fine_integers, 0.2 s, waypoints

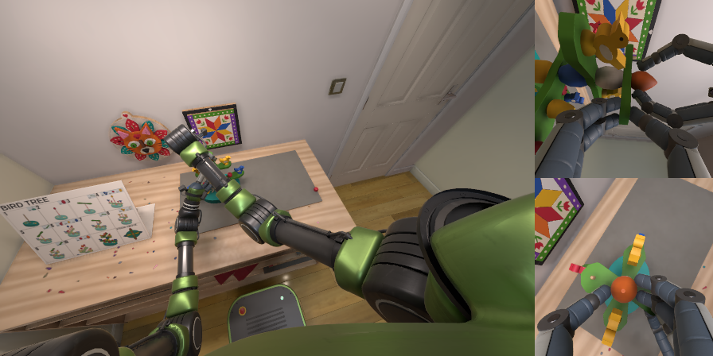R 694 90 272, 25 -35 -91, -81 -58 0, 28, tips 0 -24 145, 12 22 146, -12 22 146. L 637 89 241, 82 -57 0, 0 0 100, 5, tips 0 12 144, 12 -10 146, -12 -10 146. Base. Camera 106 -18 842, 58 -16 -80, -26 -97 0
69370,9018,27166,25668,-13167,5706,2840,0,-2371,14484,1152,2159,14625,-1151,2199,14626,63678,8914,24116,14375,7496,7468,526,0,1218,14417,1152,-1006,14585,-1151,-1029,14573,0,0,0

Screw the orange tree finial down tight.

69379,8860,27068,27521,-9960,6113,2840,0,-2330,14505,1151,2105,14599,-1151,2166,14603,63682,8928,24101,14379,7513,7470,0,0,-1399,13085,1151,1468,13193,-1151,1553,13086,1,2,-2
